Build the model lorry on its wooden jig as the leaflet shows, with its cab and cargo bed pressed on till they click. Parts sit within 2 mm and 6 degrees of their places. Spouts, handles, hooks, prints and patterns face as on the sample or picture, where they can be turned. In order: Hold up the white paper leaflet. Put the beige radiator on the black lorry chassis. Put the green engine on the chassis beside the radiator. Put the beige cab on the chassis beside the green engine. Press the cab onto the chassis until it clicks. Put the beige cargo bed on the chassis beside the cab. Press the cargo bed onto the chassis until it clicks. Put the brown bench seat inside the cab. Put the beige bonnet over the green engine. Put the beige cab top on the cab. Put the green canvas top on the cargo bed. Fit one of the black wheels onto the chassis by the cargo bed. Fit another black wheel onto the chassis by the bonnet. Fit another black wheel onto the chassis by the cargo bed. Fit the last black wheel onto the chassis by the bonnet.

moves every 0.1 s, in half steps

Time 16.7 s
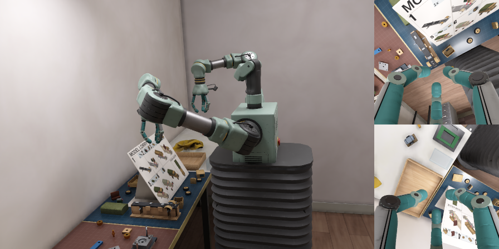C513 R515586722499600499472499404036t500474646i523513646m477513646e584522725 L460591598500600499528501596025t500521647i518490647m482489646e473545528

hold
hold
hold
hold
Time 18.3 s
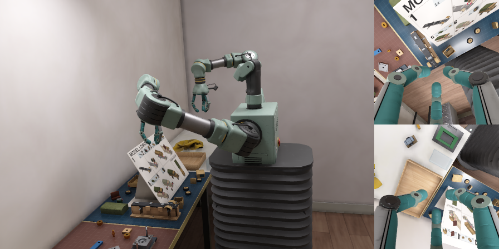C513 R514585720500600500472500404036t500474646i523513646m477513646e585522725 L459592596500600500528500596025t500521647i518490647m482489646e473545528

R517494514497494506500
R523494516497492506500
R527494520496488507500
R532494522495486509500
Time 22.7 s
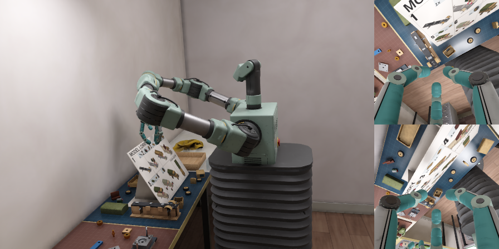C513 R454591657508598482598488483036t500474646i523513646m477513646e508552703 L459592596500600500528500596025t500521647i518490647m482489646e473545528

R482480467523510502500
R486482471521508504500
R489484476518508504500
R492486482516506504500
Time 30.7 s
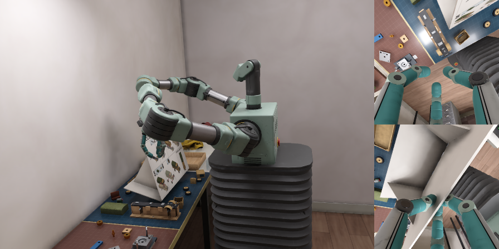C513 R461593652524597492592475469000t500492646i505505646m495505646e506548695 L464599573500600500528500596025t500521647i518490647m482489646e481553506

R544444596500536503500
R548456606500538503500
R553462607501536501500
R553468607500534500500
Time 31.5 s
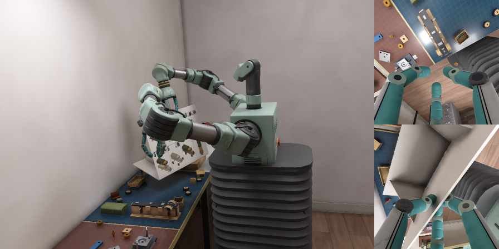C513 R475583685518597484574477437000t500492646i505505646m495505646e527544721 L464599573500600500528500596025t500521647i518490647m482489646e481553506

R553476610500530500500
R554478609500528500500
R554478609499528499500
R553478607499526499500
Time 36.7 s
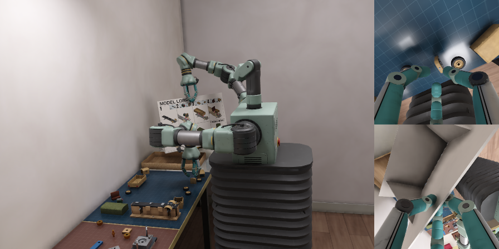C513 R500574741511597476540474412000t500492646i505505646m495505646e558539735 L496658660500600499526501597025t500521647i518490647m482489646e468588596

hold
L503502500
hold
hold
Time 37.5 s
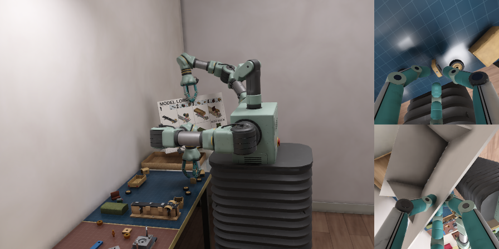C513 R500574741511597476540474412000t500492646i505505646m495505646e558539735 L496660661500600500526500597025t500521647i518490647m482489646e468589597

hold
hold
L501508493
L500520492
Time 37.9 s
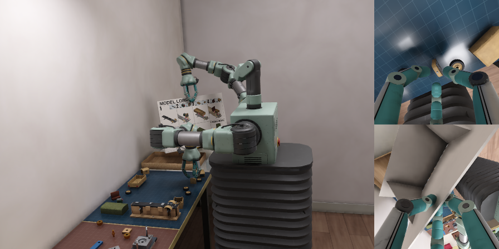C513 R500574741511597476540474412000t500492646i505505646m495505646e558539735 L496660660500600500526500597025t500521647i518490647m482489646e468589597

L501528490
L501528493
L501522496
L501516499
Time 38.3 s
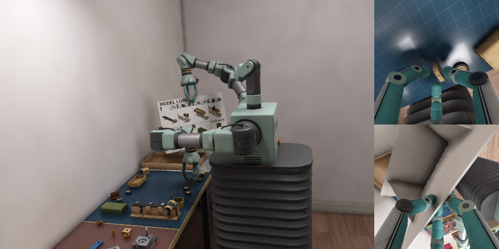C513 R500574741511597476540474412000t500492646i505505646m495505646e558539735 L496664660500600500526500597025t500521647i518490647m482489646e468592596

hold
L503504497
hold
hold
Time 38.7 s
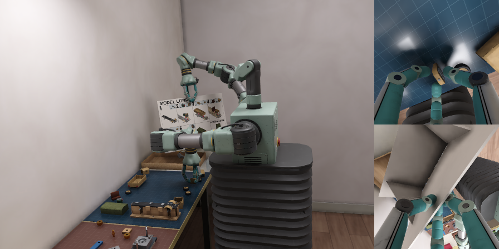C513 R500574741511597476540474412000t500492646i505505646m495505646e558539735 L496666660500600500526500597025t500521647i518490647m482489646e468593596

hold
Lt500495500i496502500m503502500
Li495503500
Lt500494500m504502500
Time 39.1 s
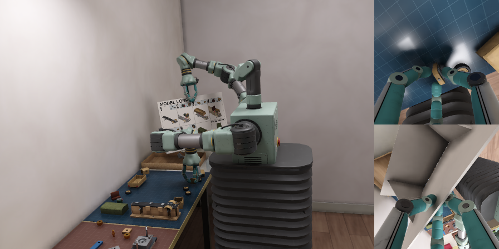C513 R500574741511597476540474412000t500492646i505505646m495505646e558539735 L496666660500600500526500597020t500517647i515491647m484490646e468593596

Lt500495500i495503500m504502500
Lt500495500i495503500m504502500
Lt500499500i495503500m504503500
Lt500496498i496503497m503503498
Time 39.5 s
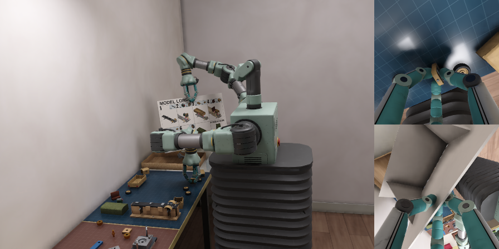C513 R500574741511597476540474412000t500492646i505505646m495505646e558539735 L496666660500600500526500597012t500514648i511493648m487492647e468593596

Lt500492495i492505494m507505495
Lt500487493i488508491m511507492
Lm510507494
L503494497500502500500i492509495m507507496
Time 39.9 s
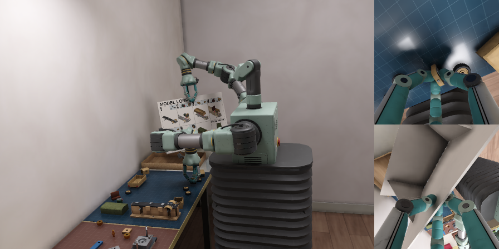C513 R500574741511597476540474412000t500492646i505505646m495505646e558539735 L496666660500600500526500597005t500513646i507493644m492493644e468593596

L501482493500506500500i494509496m505507497e497498494
L498468484500514500500
L493456461500528500500
L488448431500544500500t500489495i495510495m505508496
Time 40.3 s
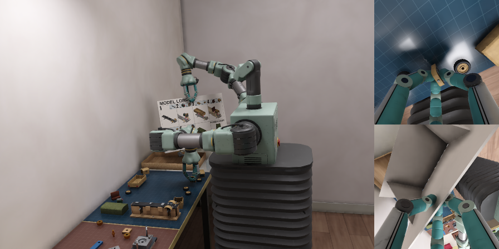C513 R500574741511597476540474412000t500492646i505505646m495505646e558539735 L496663658500600500532500595005t500513646i507494645m492493644e467591595

L480444399500558500500
L475446372500568500500
L472450355500572500500t500488494i495510495m504508496
L470456348500572500500
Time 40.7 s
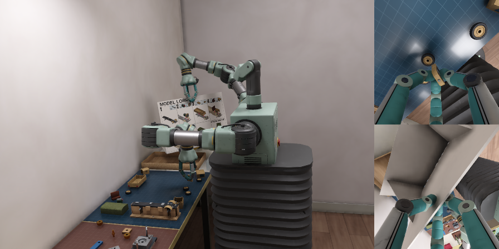C513 R500574741511597476540474412000t500492646i505505646m495505646e558539735 L492654640499600500562500579005t500513647i507494645m492494644e461582578

L472460344499572499500
L472464344499572499500i496510495m503507497
L472468344499572499500
L473472342499572499500
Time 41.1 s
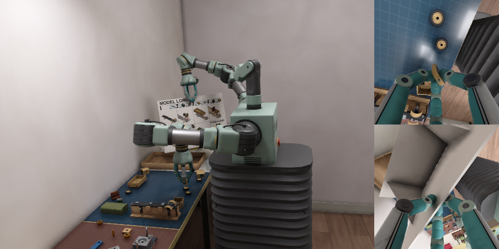C513 R500574741511597476540474412000t500492646i505505646m495505646e558539735 L487649616500600500587500549005t500513647i507494645m492494644e459573554

L473476342499572499500i497511495m502508497
L472482344499572501500
L473488351499572501500
L473496362500570500500
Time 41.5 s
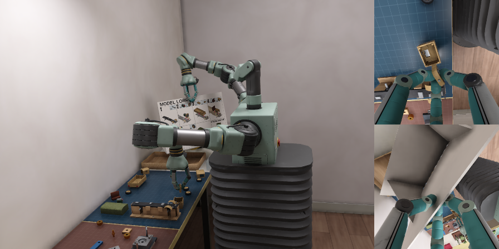C513 R500574741511597476540474412000t500492646i505505646m495505646e558539735 L482646595500600500599500517005t500513647i507495645m492494644e465567526

L480506385499566499500
L485514408499558499500t500487493i498510496m501508497
L490520438499542501500
L493524463499526501500
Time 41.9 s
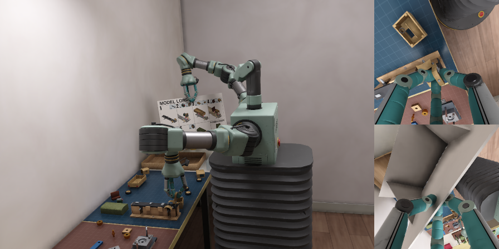C513 R500574741511597476540474412000t500492646i505505646m495505646e558539735 L478648576500600500598500480006t500513647i507495645m492494644e473567509

L498518482499514501500
hold
hold
hold
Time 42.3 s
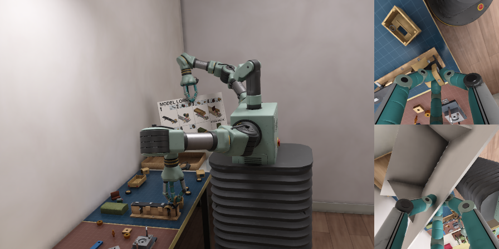C513 R500574741511597476540474412000t500492646i505505646m495505646e558539735 L478650574500600499597500474006t500513646i507495645m492494644e474568508

hold
hold
hold
L501500499
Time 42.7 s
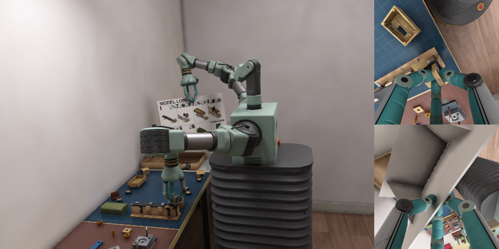C513 R500574741511597476540474412000t500492646i505505646m495505646e558539735 L478650574500600499597500474006t500513646i507495645m492494644e474568508

hold
hold
L501498499
Lt500486493i498510497m500508498
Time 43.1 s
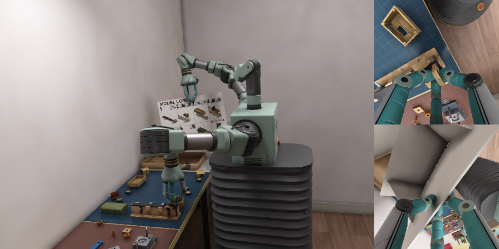C513 R500574741511597476540474412000t500492646i505505646m495505646e558539735 L478650574500600499597500474006t500513646i507495645m492494644e474569508

L501498499
hold
L501498499501500499500
L499500499498498493500
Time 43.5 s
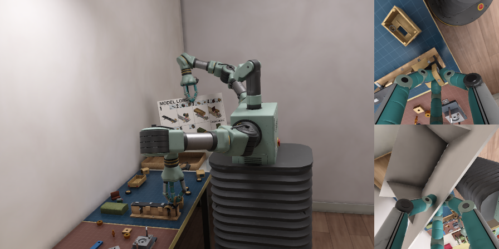C513 R500574741511597476540474412000t500492646i505505646m495505646e558539735 L478650574500600499597500474006t500513646i507494645m491494644e474569508

L497500497498496487500
L496500499497494486500
L497500497
L499504499
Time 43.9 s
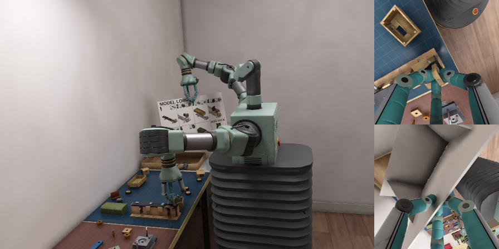C513 R500574741511597476540474412000t500492646i505505646m495505646e558539735 L477651575506600498597494476006t500513646i507494645m491494644e473569509

L500510497
L501514499
L503518497
L503514497
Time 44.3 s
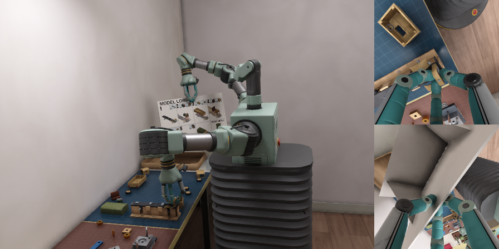C513 R500574741511597476540474412000t500492646i505505646m495505646e558539735 L477653575507600498597493477006t500513646i507495645m491494644e473570509

hold
hold
hold
Lt500504499i503498500m497498500
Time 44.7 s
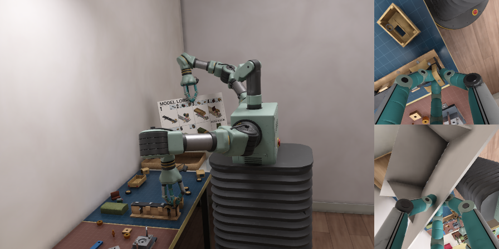C513 R500574741511597476540474412000t500492646i505505646m495505646e558539735 L477653575507600498597493477006t500513646i507495645m491494644e473571509

hold
Lt500504499m497498500
Lt500505500i504499500m497499500
Lt500505501i503499500m497499500
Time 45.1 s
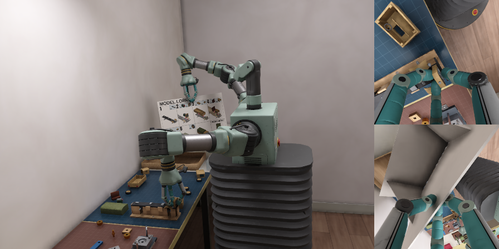C513 R499574741511597476540474412000t500492646i505505646m495505646e557539735 L477654575507600498597493477014t500518645i510493645m488492644e472571509

Lt500503501i503499500m496498500
Li505498501m495497502
Li505498501
Li505498501m496498502
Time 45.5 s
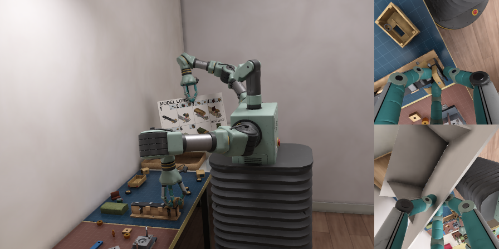C513 R500574741511597476540474412000t500492646i505505646m495505646e558539735 L477654574507600498597493477021t500521646i514491645m485491645e472571509

Li505497502m495498502
Li507496502m494498502
Lm493497502
Li507496502
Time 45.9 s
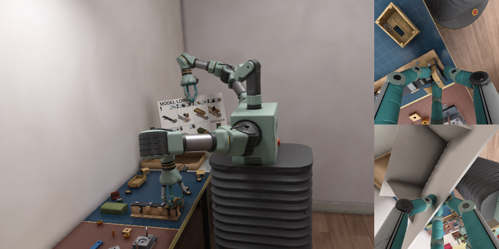C513 R500574741511597476540474412000t500492646i505505646m495505646e558539735 L477654574507600498597493477025t500521646i517490645m481491645e473571509

Lm496496502
L500498497i505497502m499496502
L501482499
L500466500500496500500
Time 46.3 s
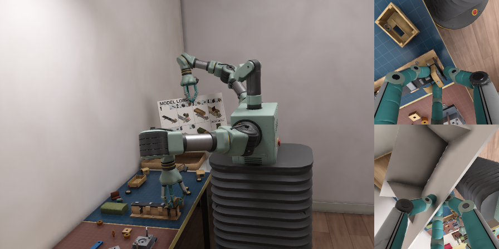C513 R500574741511597476540474412000t500492646i505505646m495505646e557539735 L477653574507600498597493477028t500522646i520489646m480489647e473571509

L495456506499476501500i498501500m502500499
L485456513497450500500m502502499
L469464521496424502500
L456474530494406503500i499501500
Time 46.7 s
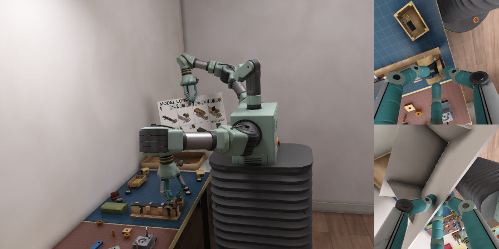C513 R500574741511597476540474412000t500492646i505505646m495505646e558539735 L475647576507600498600493498027t500522646i518489646m482489646e473568510

L442484536493396504500
L432490540495390506500
L428494542496390504500
L423498543496388504500
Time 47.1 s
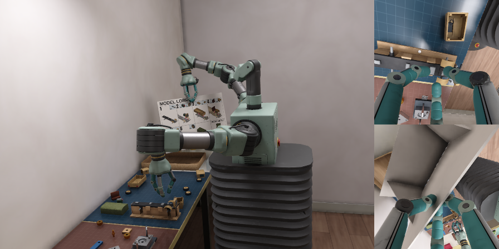C513 R500574741511597476540474412000t500492646i505505646m495505646e558539735 L465645583506600498585496553026t500522646i518490647m482489646e469569516

L422500545496390504500
L421504543496388504500
L419506545496390504500
L416510545496390504500
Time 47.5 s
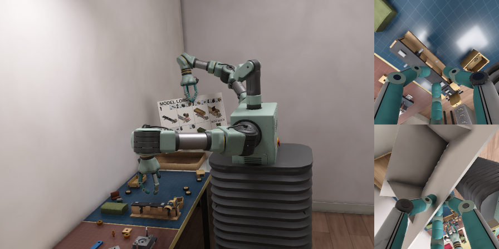C513 R500574741511597476540474412000t500492646i505505646m495505646e558539735 L452646590505600499540499592026t500522646i518490647m482489646e465572523

L416510545496390504500
L416512545497390506500
L418512546497390506500
L418514546497390506500
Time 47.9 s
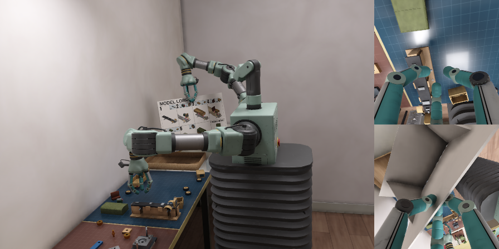C513 R500574741511597476540474412000t500492646i505505646m495505646e558539735 L438648598504600499481502598026t500522646i518490647m482489646e462576533

L418516546499390504500
L418518546499388504500
L421520543499388504500
L422522545499388504500
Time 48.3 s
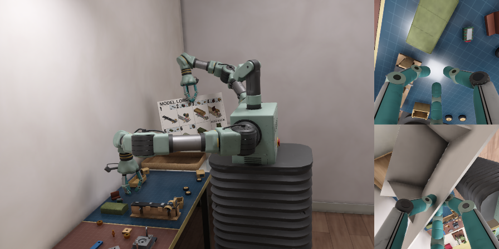C513 R500574741511597476540474412000t500492646i505505646m495505646e558539735 L425651605503600499428502570026t500522646i518490647m482489646e459581545

L425524542499390504500
L430526542499390504500
L436526539499396504500
L446528534500402503500
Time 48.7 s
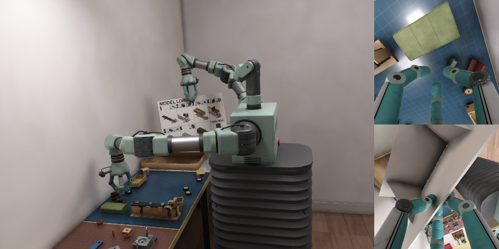C513 R500574741511597476540474412000t500492646i505505646m495505646e558539735 L413655612502600499402502517026t500522646i518490647m482489646e458586559

L458528527500414503500
L472526521500428503500
L485524513500448503500
L493522507500466503500
